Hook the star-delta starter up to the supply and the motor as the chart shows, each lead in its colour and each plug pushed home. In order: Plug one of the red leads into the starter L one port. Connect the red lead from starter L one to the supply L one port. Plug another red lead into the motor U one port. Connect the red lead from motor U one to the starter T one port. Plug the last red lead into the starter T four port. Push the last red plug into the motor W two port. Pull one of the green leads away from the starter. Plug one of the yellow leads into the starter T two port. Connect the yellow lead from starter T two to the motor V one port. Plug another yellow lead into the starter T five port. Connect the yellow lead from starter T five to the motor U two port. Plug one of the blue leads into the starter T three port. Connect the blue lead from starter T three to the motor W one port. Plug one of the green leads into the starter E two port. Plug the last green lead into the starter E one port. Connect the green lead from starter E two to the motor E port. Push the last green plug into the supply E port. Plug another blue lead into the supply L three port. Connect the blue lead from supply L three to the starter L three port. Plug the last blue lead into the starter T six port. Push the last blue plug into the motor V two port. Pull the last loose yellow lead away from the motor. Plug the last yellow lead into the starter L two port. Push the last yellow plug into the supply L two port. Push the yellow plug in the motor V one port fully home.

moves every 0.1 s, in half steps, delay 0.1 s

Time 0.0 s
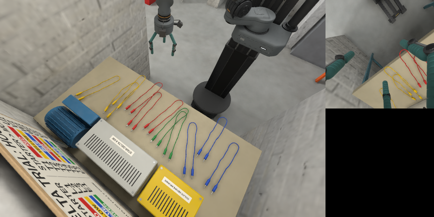C563 R504661433499600500580500441128e555561447

hold
B503500497
B509500488
B518500475
B528501463
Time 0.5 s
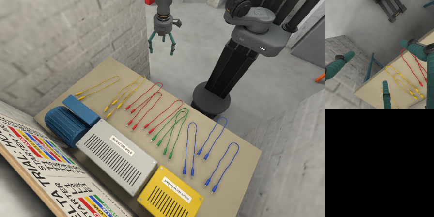C563 R502661435499600500579500439128e554561447

B537502452
B543503442
B548505435
B551508430
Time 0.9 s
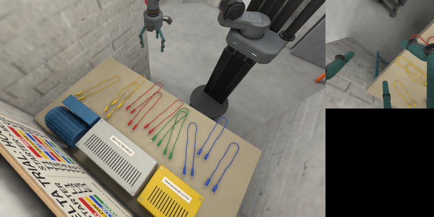C563 R486661446499600500567500425128e539561450

B553511426
B551514425
B549517425
B545518427
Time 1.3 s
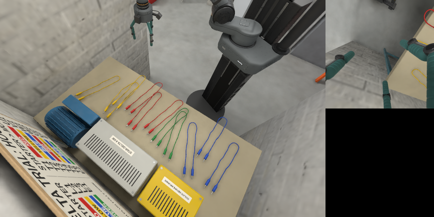C563 R476661460499600500550500414128e530561453

B539518433
B533518441
B528517448
B522514458
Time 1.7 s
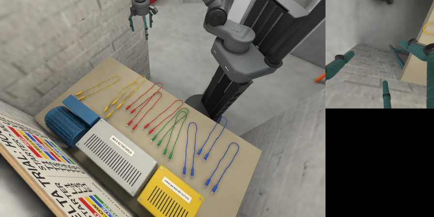C563 R473661476499600500530500405128e522561458

B515511469
B508507481
hold
hold
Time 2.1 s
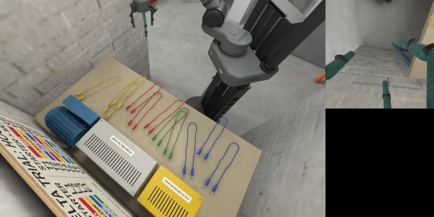C563 R473661481499600500524500403128e522561460

hold
hold
hold
hold
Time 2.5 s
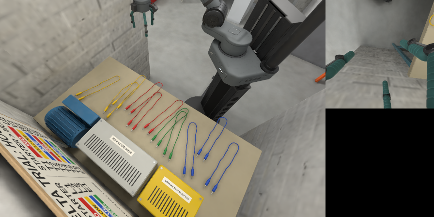C563 R473661481499600500524500403128e522561460

hold
R500502500
R500512500e500512500
R500528500e500528500
R500540500e500540500
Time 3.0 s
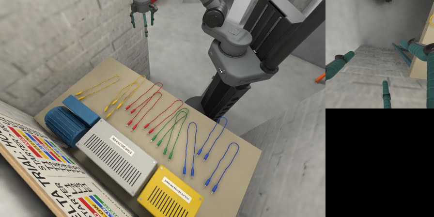C563 R473662481499600500524500403128e522562460

R500542500e500542500
R500534500e502536501
R500518500e502520501
hold
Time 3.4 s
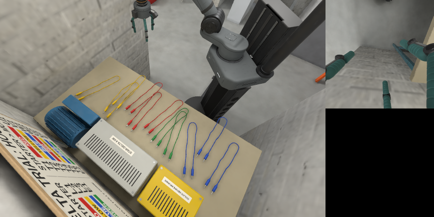C563 R473671481499600500524500403128e522571460

hold
hold
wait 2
R498500499500498500500
R495500496502494501500
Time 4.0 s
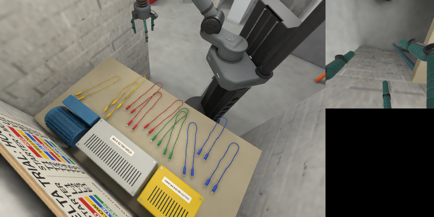C563 R473672481499600500524500403128e522571460

R491502490504488501500
R488502485504484501500e490496480
R484502480506478502500e486494472
R479502476508472503500e486494468
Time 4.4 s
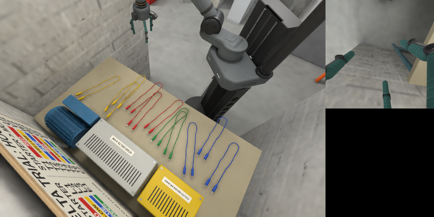C563 R472672479498600502532502405128e521571457

R478504471508468501500e484494465
R474502464510462501500e484494459
R470502458512458502500e485492451
R468502451511454504500e485490446
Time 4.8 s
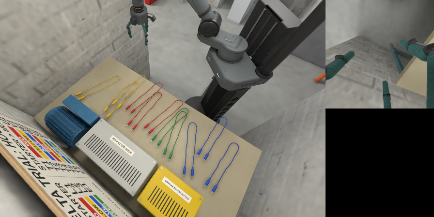C563 R467672473496600507554509417128e518570450

R467502440512448502500e485490440
R468502434514444503500e488490435
R469500428516440503500e492488430
R470500420516438503500e496488425
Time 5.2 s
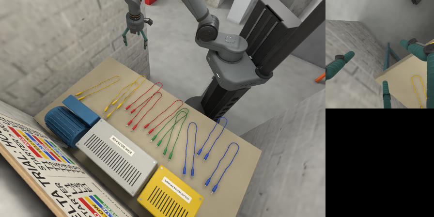C563 R459673460489598514582517445128e515568437

R469500411515436505500e497490421
R469500405515436505500e502492420
R473502400516438508500e504492419
R473502398514440509500e508494420
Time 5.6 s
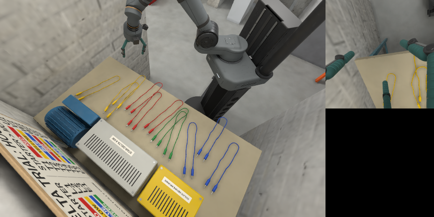C563 R452673438476595517597525499128e515565416

R477502395513444511500e512498422
R480502392512448515500e517500425
R485502389509450516500e521502427
R492500387507452517500e526502431
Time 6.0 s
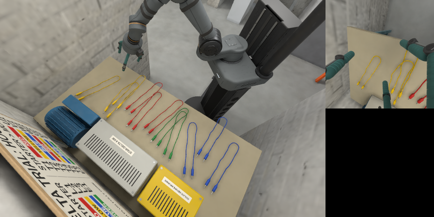C563 R447674418462591514588531537128e517565403

R502500382507452517500
R510496383506452519500
R519494382504454518500
R529494383504454518500
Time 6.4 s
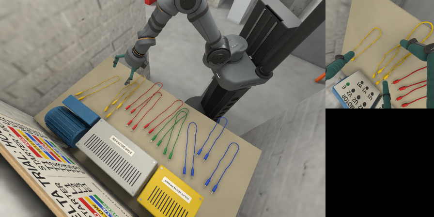C563 R447673392447585501563538568128e524565389

R539492385504456518500
R546488389502458518500
R553488393501458517500
R558488399500458519500e550504471
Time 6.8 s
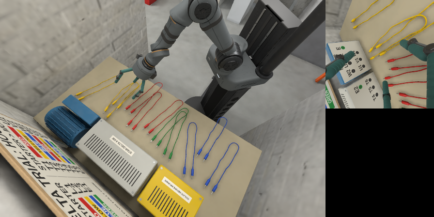C563 R457671364437575482526543586128e537565376

R561486407501462517500e554504472
R568484411499464516500e549502479
R569484422497466516500e547500486
R567484432497468516500e539502490
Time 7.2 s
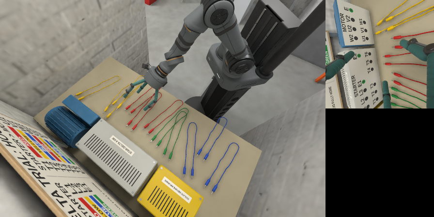C563 R472668344435566463494544589128e548566372

R565484440497470514500e539500492
R563484445498474512500e534502493
R558486452496476511500
R551486460496478511500
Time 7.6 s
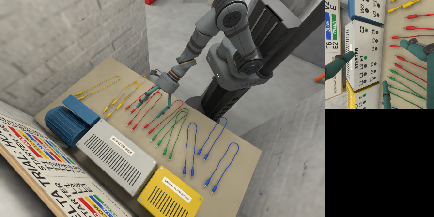C563 R486664331438559448471544585128e556566370

R547486467497482509500
R541488474497486508500e529504501
R534490480498488506500e528506503
R526492486496490505500e515504505
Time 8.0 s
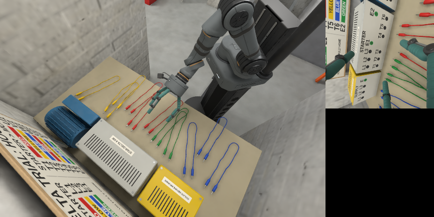C563 R495661325441554440458543580128e560566370

R514496490497494503500e508502503
R506500494e504500499
R503498497500498500500
hold
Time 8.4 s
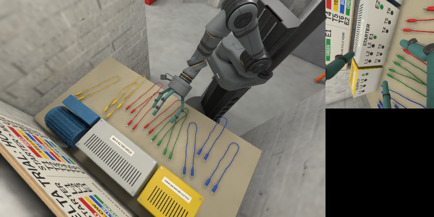C563 R499660322442551436453543577128e563567371

hold
hold
B501501500
B507505500
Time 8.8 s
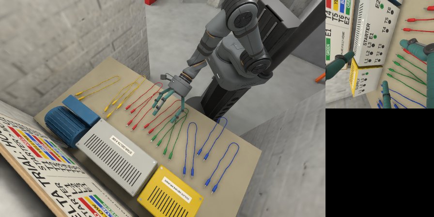C563 R499660322443551436453543577128e562567371

B513510500
B513511500
hold
hold
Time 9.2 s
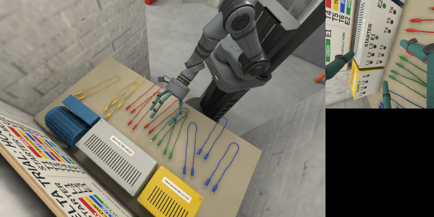C563 R495661317443552436453543577128e559567366

hold
hold
hold
hold
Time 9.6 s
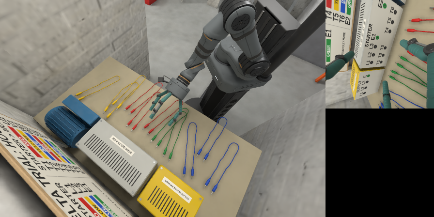C563 R496660318443551436453543577128e559567367

hold
R501500503500500500460
R500508500500500500460
R499516497500500500460
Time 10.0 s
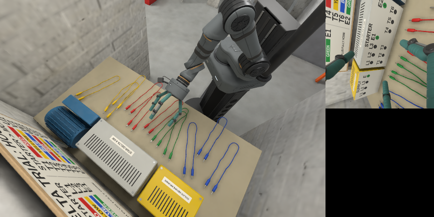C563 R496660318443551436453543577127e559567367

R498522499503500499460
R500528500503500499460
R500536500503500499460
R501544498503500499460
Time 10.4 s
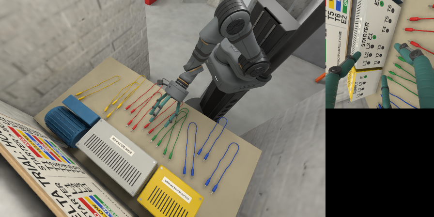C563 R496666318443553437453542577090e555571366

R499550497503502497460
R498554499503502497460
R500552500503500497462
R500546500
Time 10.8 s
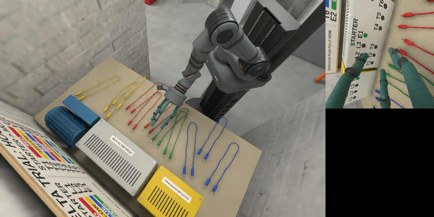C563 R495675317444555438454542579059e550578364

R498538499503502499500
R500532500503502499500
R501524498
R500518500
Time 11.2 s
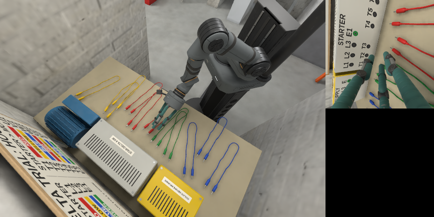C563 R495684317444556439455541579030e545585363

R500510500
hold
hold
R490514505
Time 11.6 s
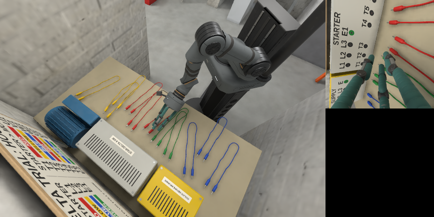C563 R495687317444556439455541580030e544587363

R480532508
R475548506
R476552502
R486546497
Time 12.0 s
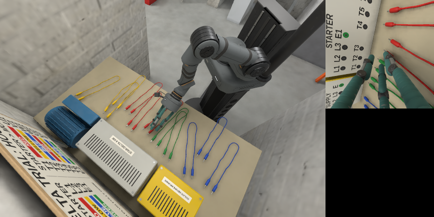C563 R491693318444557439455541579030e540593363

R493534496503500499494
R497518497
R498508499500500500500
hold
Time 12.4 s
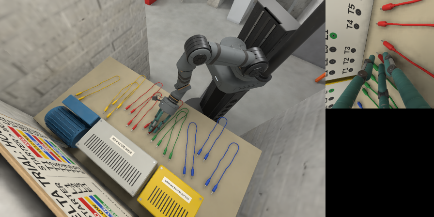C563 R489700318444557440455540580024e536600363

hold
R498506499501502498490
R498506499501502498490
R501504498500500500479
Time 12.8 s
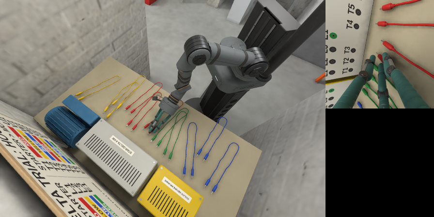C563 R489701318444557440456541580018e536600363

hold
hold
hold
R501500498
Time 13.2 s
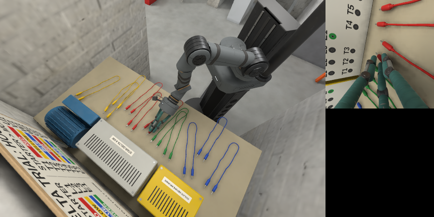C563 R489701318444557440455541580016e536600363

R504490499
R506478502
R506464506
R508456509
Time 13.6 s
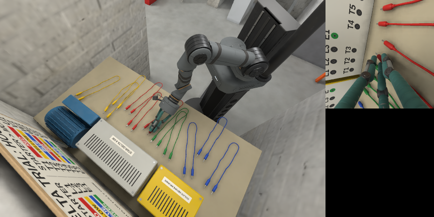C563 R490699318444557440455541580016e537598363

R508460507
R505472504
R501484503
hold
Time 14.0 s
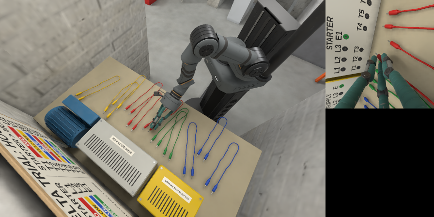C563 R491690320444557440455541580015e541589364

hold
hold
R502486494500498500500
R502470488500496500500
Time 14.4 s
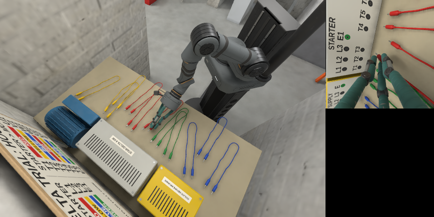C563 R491690320444557440455541580015e540589365

R504452482502494501500
R506436477500492500500
R510430463500492500500
R515432448500490500500
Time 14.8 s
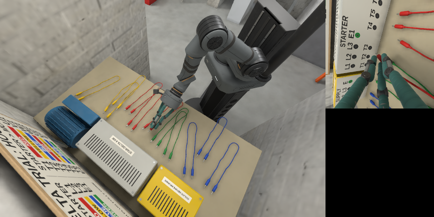C563 R492680316447557438452540578015e545580363

R524454430500490500500
R530478417500490500500
R528500417500490500500
R521512427498492499500
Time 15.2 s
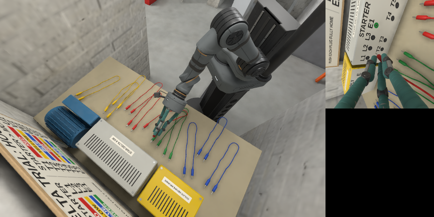C563 R498669299452558434446540574015e555573353

R511516443497494501500
R502514458499496502500
R495512471
R492510480
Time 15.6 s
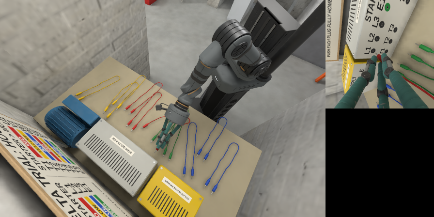C563 R500673287455557431443540571015e555577347

R493504489
hold
R500500500
hold
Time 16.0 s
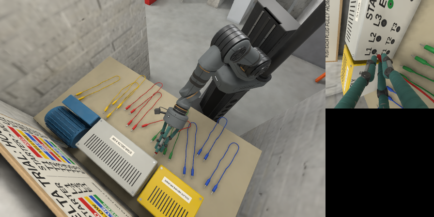C563 R499673285455557431443540571015e554578346

hold
R496500494
R493500489
R493502489
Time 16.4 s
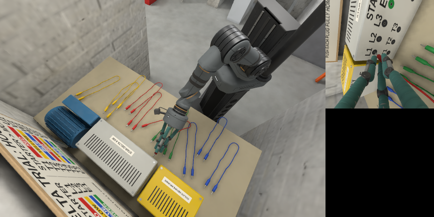C563 R498674284455557431443540571015e554578345

R492500491
R492498491
R494500492
R496500494
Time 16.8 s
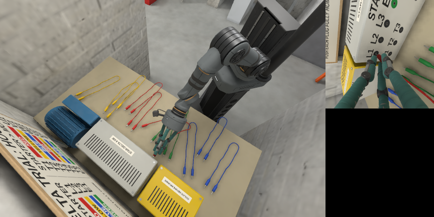C563 R497674282455557431443540571015e554579344

hold
hold
R496500494497500501500
R492500491495500502500
R491500489494500504500
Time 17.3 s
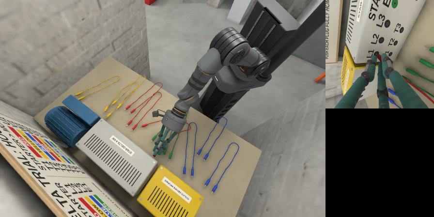C563 R497674282455557431443541571015e553579344

R490498486494500504500
R489498483
R486498480
R487498481
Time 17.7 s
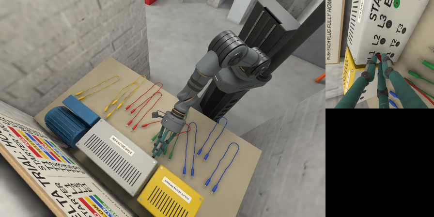C563 R495674280454554430442542570015e552581343

hold
R498498495
R501498503e509508510
R503498503e506502506
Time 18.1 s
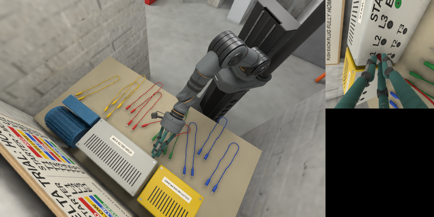C563 R495674280454554430442542570015e552581343

R503498503499500502500e500500500
Re502500501
hold
hold
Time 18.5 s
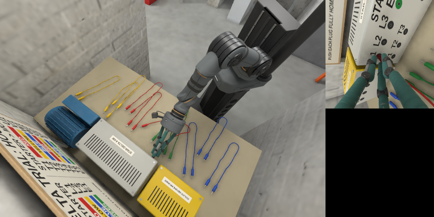C563 R495674280453553429442542570015e553582344

R503500503500500500515
R503500503500500500508
hold
hold
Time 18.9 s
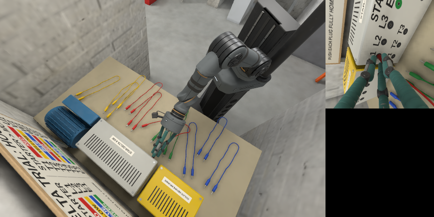C563 R495674280453553429442542570023e554582344

R500498500501500498506
R506486508
R513472519
R513460536500504500500
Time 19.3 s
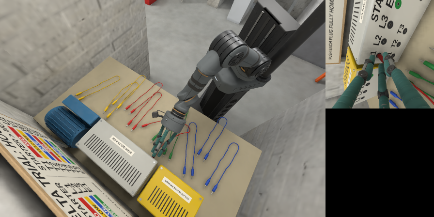C563 R496671282453553430442542570030e555578346

R510456552500510500500
R496462573501518498500
R480472590503526499500
R461490595503528499500
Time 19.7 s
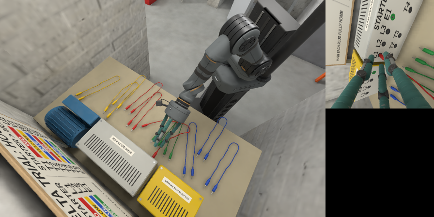C563 R497664293448554433448542574030e561571351

R452514591501530498500
R455550576501530496500
R469578561503530497500e454552493
R480586546503528499500
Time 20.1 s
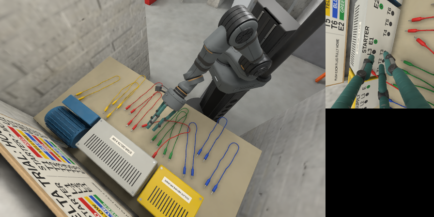C563 R489667312436555447466542584030e558572357

R486584535503526499500
R491568527503520499500
R496546518502514501500e481536481
R499524510
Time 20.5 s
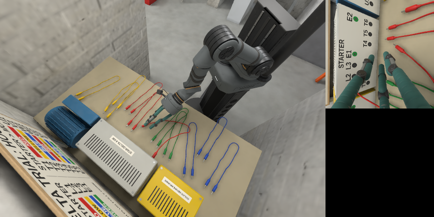C563 R485685321428557461483541590030e549586352

hold
hold
hold
R493516508
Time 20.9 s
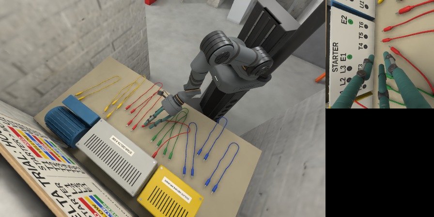C563 R485687321427557462485541590030e549587352

R485532518
R480544523500502500500
R480550516
R485546507
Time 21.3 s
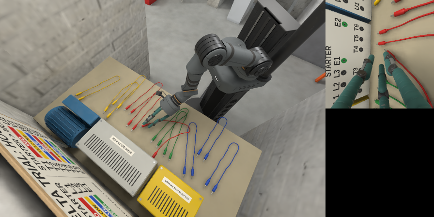C563 R481695325426557463486541590030e542596354

R492534499501500498494
R496520499
R498510499500500500500
R497508501500500500474
